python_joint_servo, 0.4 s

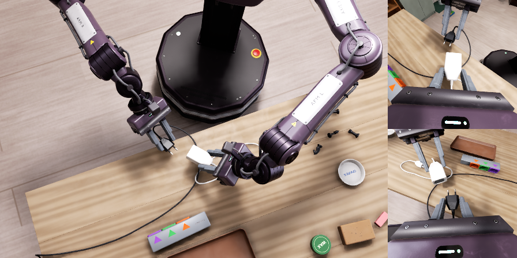R joints 60 44 -58 101 -54 -13 -114, 590 -46 64, 45 59 -67, 85 -50 13, 34. L joints 104 31 -119 68 -39 53 -140, 612 83 66, -8 -68 -72, -96 26 -14, 41. Torso joints 592. Camera 881 65 1236, -28 -3 -96, -25 97 4
right.servo_j([1.056, 0.773, -1.012, 1.771, -0.950, -0.223, -1.982])
right.gripper.move(0.034)
left.servo_j([1.809, 0.541, -2.072, 1.189, -0.678, 0.918, -2.438])
left.gripper.move(0.041)
torso.move(0.592)

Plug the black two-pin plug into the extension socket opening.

right.servo_j([1.121, 0.700, -1.046, 1.656, -1.020, -0.051, -2.163])
right.gripper.move(0.000)
left.servo_j([1.809, 0.542, -2.071, 1.191, -0.678, 0.918, -2.438])
left.gripper.move(0.031)
